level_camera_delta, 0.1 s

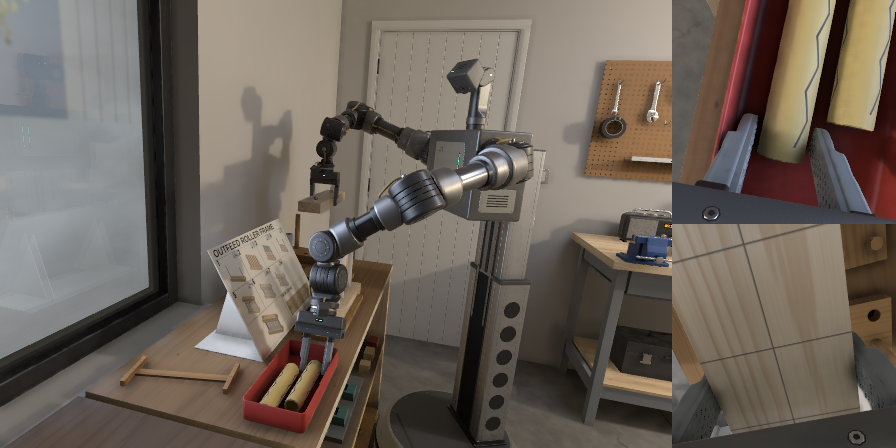R -34 254 1568, 0 100 0, -97 0 26, 85. L -19 520 821, -11 91 -41, -96 1 26, 41. Camera 545, 1 21 98, 100 -6 0

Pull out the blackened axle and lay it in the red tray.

R501498500500500500490 L500496500500500500506
